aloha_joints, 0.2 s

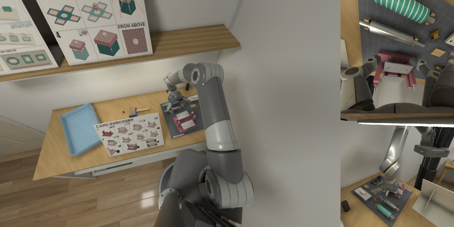R joints -25 67 18 76 -48 68 70, 537 312 92, -14 -27 -95, 83 -56 4, 77, tips 0 -56 176, 30 124 157, 0 44 178, -30 125 157. Torso joints 924. Base. Head 20 61. Camera 2 180 976, 46 17 -87, 35 -94 0
[-0.445, 1.162, 0.312, 1.334, -0.833, 1.194, 1.226, 0.50, 0.000, -0.056, 0.176, 0.030, 0.124, 0.157, 0.000, 0.044, 0.178, -0.030, 0.125, 0.157, 0.924, 0.000, 0.000, 0.000, 0.353, 1.058]

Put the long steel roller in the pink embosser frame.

[-0.436, 1.136, 0.340, 1.395, -0.899, 1.117, 1.184, 0.39, 0.000, -0.048, 0.176, 0.030, 0.124, 0.157, 0.000, 0.032, 0.178, -0.030, 0.124, 0.158, 0.924, 0.000, 0.000, 0.000, 0.352, 1.058]
